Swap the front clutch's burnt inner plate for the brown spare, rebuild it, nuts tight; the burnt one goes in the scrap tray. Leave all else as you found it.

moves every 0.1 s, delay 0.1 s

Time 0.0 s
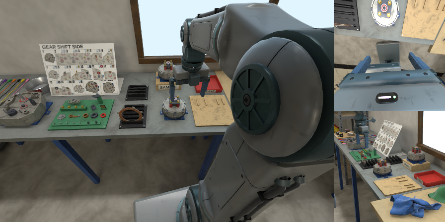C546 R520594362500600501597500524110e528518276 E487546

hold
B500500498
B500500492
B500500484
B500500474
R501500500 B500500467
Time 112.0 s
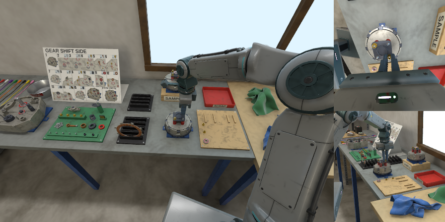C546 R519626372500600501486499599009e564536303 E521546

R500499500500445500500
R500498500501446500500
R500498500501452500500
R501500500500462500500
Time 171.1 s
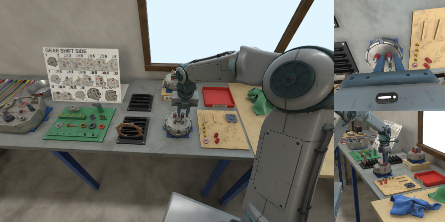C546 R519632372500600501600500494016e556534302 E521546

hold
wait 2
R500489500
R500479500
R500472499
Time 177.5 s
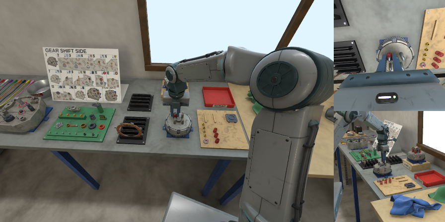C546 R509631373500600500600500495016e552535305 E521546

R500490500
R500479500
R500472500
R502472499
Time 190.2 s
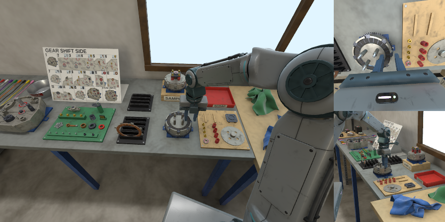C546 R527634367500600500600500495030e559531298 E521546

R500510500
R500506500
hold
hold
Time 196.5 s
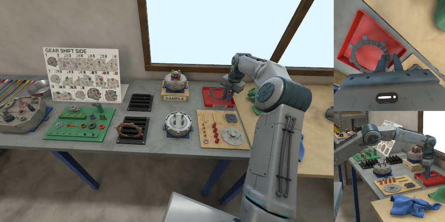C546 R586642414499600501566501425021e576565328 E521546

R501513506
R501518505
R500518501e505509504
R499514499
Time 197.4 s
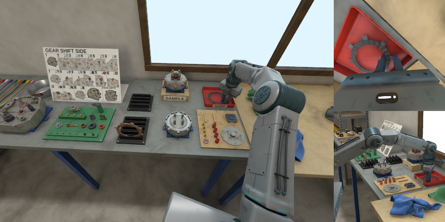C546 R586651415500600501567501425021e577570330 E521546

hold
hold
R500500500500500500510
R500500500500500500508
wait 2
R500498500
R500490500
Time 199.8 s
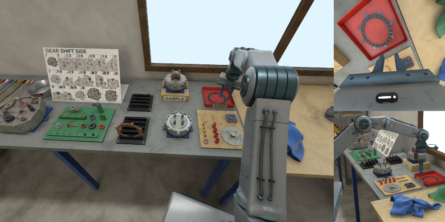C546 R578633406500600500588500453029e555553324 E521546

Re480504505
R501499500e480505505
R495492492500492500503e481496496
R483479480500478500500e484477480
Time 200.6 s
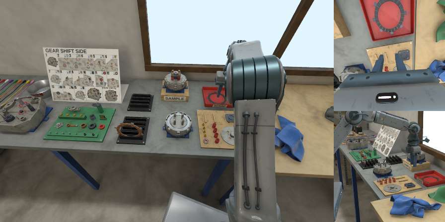C546 R567620394501600501600499499032e541538309 E521546

R463478470504465491500
R461483472506466490500
R459486474509467489500
R456489476512469489500
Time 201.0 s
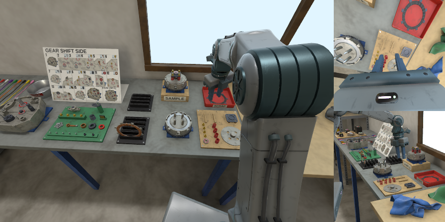C546 R551611381512598513586483548032e537526287 E521546

R455491477514470490500
R454491477515470492500
R453491478516471494500
R453492478518473495500
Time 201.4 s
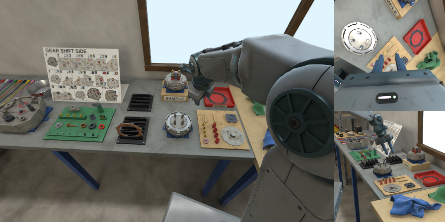C546 R531607371514591540553459574032e541520266 E521546

R454495478518477497500
R456497479518481499500
R459499481518486500500
R464502482516491501500
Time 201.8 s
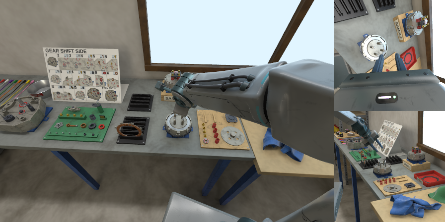C546 R511605362500576565527437573032e546518254 E521546

R467504484515494502500
R469505485515496502500
R467506484517499502500
R465507482519501503500
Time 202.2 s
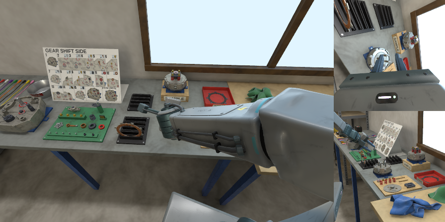C546 R497607355493559581522422559032e543518254 E521546

R461509481521503505500
R459511479522505506500e447511532
R458513479523507505500
R459513479523507505500
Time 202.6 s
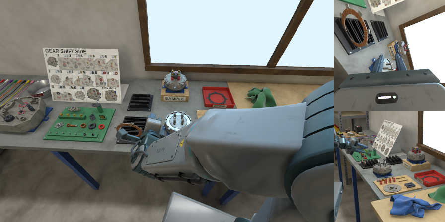C546 R480612346495531595530410531032e522523267 E521546

R465515489520507504500
R472517502516506503500
R479516510511504502500
R485513512507503502500
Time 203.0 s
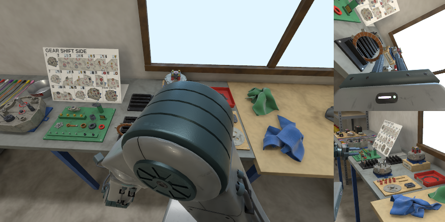C546 R466619343503505600537407503032e497537277 E521546

R493508508504502501500
hold
hold
hold
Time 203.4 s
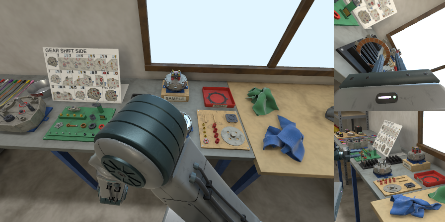C546 R462622345506500600538408498032e492541279 E521546

R500500501
R500500502
R500500507501500500500
R501501511502500500500
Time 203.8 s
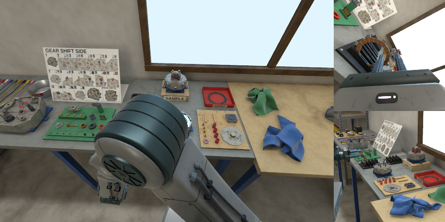C546 R462622346506500600538408498032e492541280 E521546

R501501511
R500500509
R500499508
R501499508
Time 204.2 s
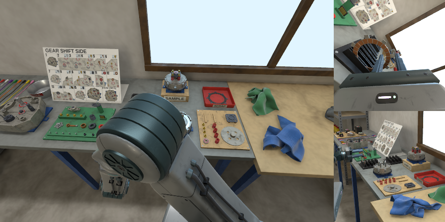C546 R462622351506498600538408496032e492542282 E521546

hold
hold
R500500499500500500468
hold
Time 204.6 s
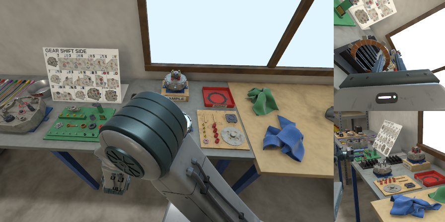C546 R463622352506498600538408496032e492542282 E521546

R500500500
hold
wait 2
R500495500
R500489500
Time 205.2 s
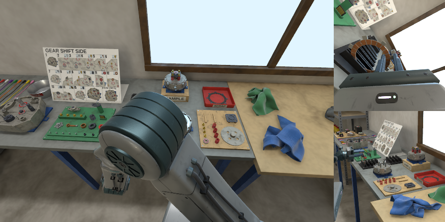C546 R463621352506498600538408496021e493542282 E521546

R501482500
R501478500
R504476503495498499500
R508478507490496498500
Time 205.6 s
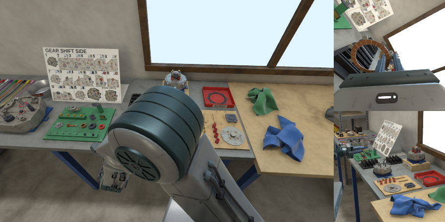C546 R463613353505501600537407499021e501535279 E521546

R515482510483494497500
R518487513477492495500
R521489513474491495500
R522492513474492495500
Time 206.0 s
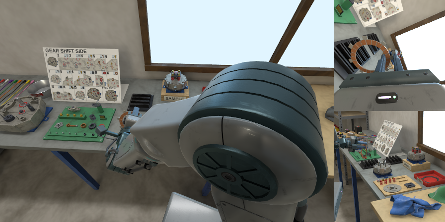C546 R470606358495531595530410531021e523523270 E521546

R521496512475493495500
R520499511476494495500
R520500510478495496500
R518502510480495496500
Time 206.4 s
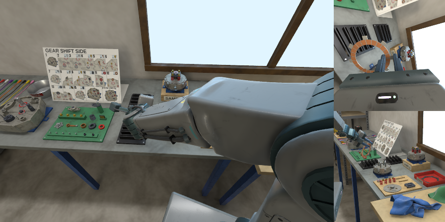C546 R480605363491562578520425563021e535520264 E521546

R517504510482496496500
R518505510482497496500
R520505509480497496500
R522506509478497496500
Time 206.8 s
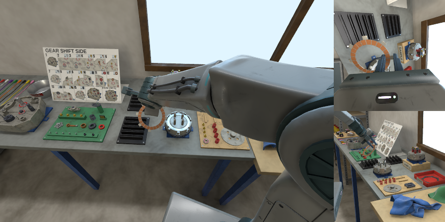C546 R488606368492581558513444582021e537520268 E521546

R525508511476497496500e502507532
R528509513474497496500
R532512515474497496500
R533516517476498496500
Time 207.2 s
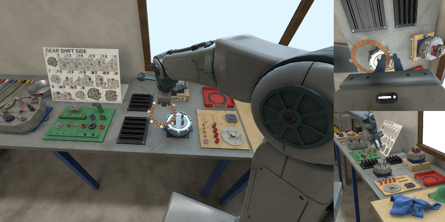C546 R500610373496597524507476597021e537524284 E521546

R533521518482499496500
R530524517487499497500
R523525512492500498500
R516526508495500499500
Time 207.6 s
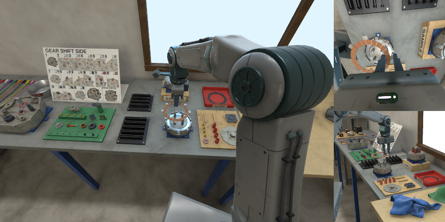C546 R513620380500600502505498600021e539532300 E521546

R507525504
R502523501
R500521500
R500517500
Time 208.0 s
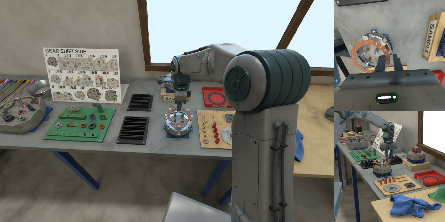C546 R515631381500600501505499600021e539535305 E521546

R500510500
hold
hold
R500500499
R500502499501501500500
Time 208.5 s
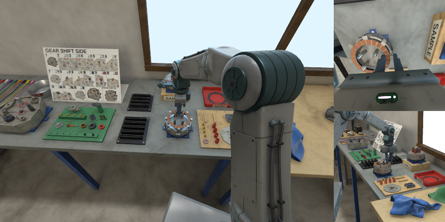C546 R514633381500600501505499600021e539536305 E521546

R500504499503501500500
R500505500503500500500
R500505500
R500506500
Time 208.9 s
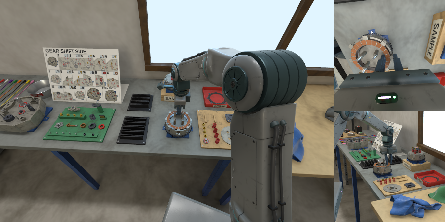C546 R514635381500600504505496600021e538535305 E521546

R501506500
hold
R500501500
hold
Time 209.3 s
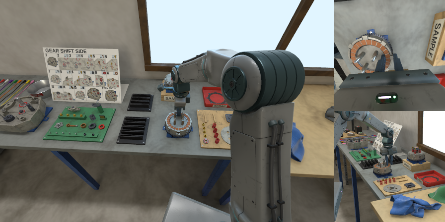C546 R514637381500600504505496600021e538536305 E521546

hold
R500501500500500500510
R500501500500500500507
hold
hold
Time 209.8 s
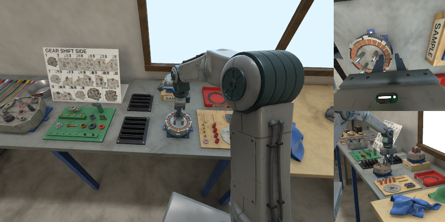C546 R514637381500600504505496600028e538536306 E521546

R500498500
R500493500
R500489500
R501488500
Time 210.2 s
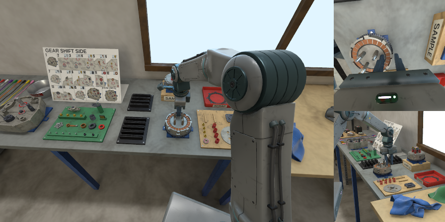C546 R514634381500600504505496600028e538535305 E521546

R500491500
R500495500
hold
hold
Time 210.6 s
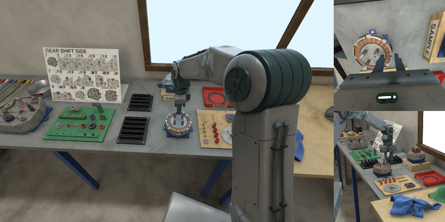C546 R514632381500600504505496600028e539534304 E521546

R500491500
R500481500
R501478500500502500500
R505482498500506500500
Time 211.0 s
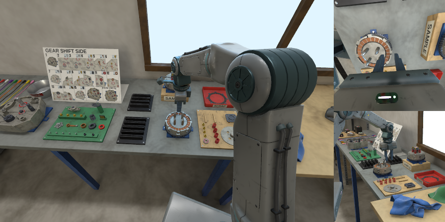C546 R515626381500600504506496600028e539533302 E521546

R517488494500512500500
R530494488499518500509
R542497483499524500500
R550499480499528500500
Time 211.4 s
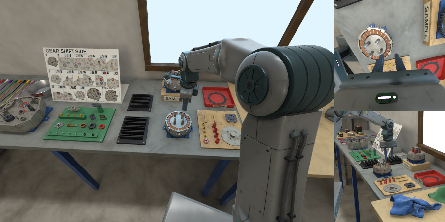C546 R526622377501600503531497595037e542529295 E521546

R553499479499529500500
R553500479499529500500
R553500479500529500500
R553500479500529500500
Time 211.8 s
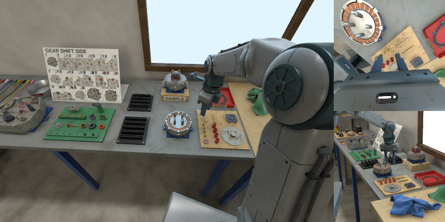C546 R549622368501600502569498573037e547525287 E521546

R553500479499529500500
R552502480499530500500
R549508481499532500500
R543517483499533501500
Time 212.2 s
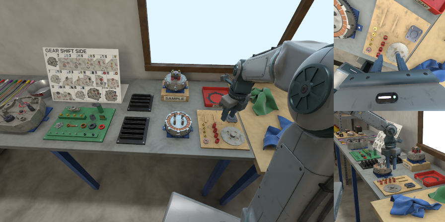C546 R571624359501600501594499534037e552524283 E521546

R528530489500530501500
R513540495500526500500e500508520
R503537498500517500500
R500528500500508500500
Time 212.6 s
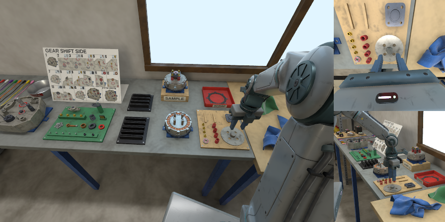C546 R579638356500600500600500497037e553527290 E521546

R500514499500503500500
R499505500
R499500500
hold
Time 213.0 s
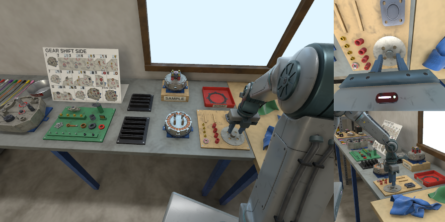C546 R579642356500600500600500495037e553528292 E521546

R500501500
R500506500
R500511500
R500514500
R500513500500501499500
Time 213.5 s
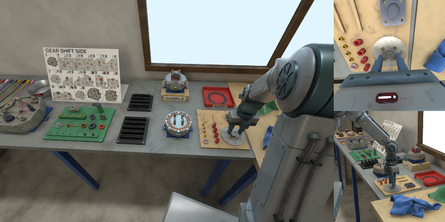C546 R579645356500600500600500495037e554529295 E521546

R500508499
hold
hold
R500499500500500500463
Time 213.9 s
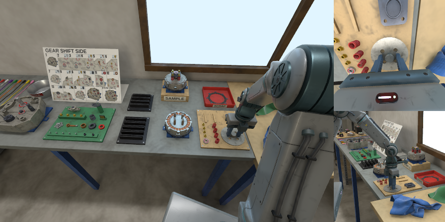C546 R579648356501600500600499494037e554530296 E521546

hold
hold
hold
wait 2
R501490500
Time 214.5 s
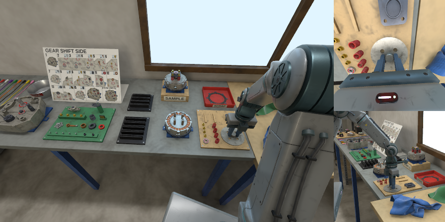C546 R579648356501600500600499494025e554530296 E521546

R501479500
R500467500
R499458501
R493453502
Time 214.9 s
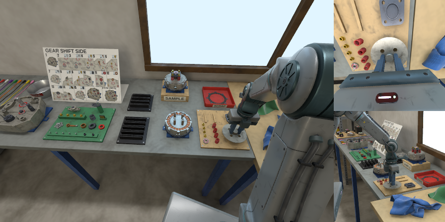C546 R579638356501600500600499494025e552526288 E521546

R483455503
R467469506
R453483509
R446493511500499501500
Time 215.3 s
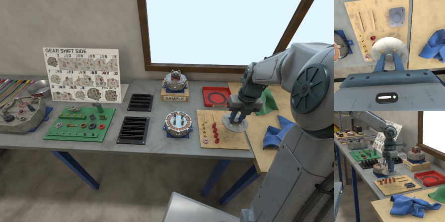C546 R569622358501600500600499494025e548523281 E521546

R444498510
R444500510501500500500
R444500511
R443500511
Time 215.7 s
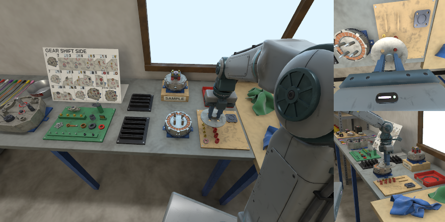C546 R545621362501600501600499494025e543524283 E521546

R445500510
R447500510
R452500509
R466502506
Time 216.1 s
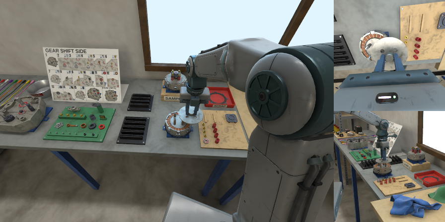C546 R521621367501600501600499494025e536526288 E521546

R482504503
R493503501
hold
hold
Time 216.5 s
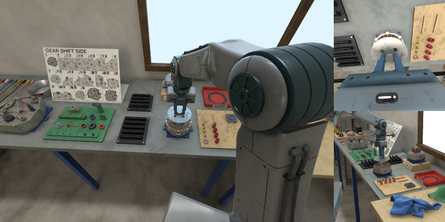C546 R514622368500600501600500494025e534527290 E521546

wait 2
R501500500
R501502500
R500505499
R500508499
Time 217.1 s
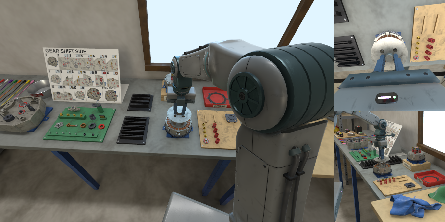C546 R514623368500600501600500494025e534527290 E521546

R500512500
R500515501
R500516500
R501516500
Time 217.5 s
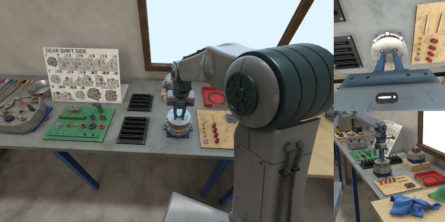C546 R514628368500600501600500494025e534529292 E521546

R501516500
R500514500
R500508500
hold
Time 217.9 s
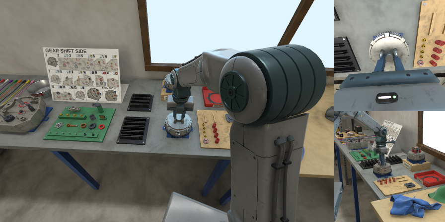C546 R514635368500600501600500494025e533530295 E521546

hold
R500501500500500500512
hold
hold
